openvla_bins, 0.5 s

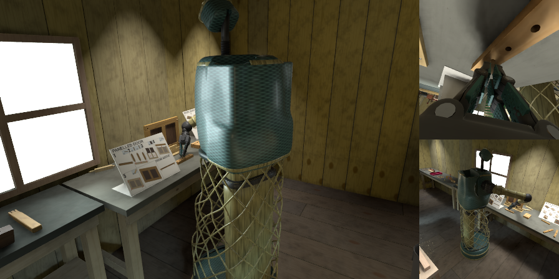R -208 111 1979, -12 92 -37, 97 3 -24, 7. Base. Camera 738, -4 -96 -29

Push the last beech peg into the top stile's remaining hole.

127 115 124 129 128 129 0 128 128 128
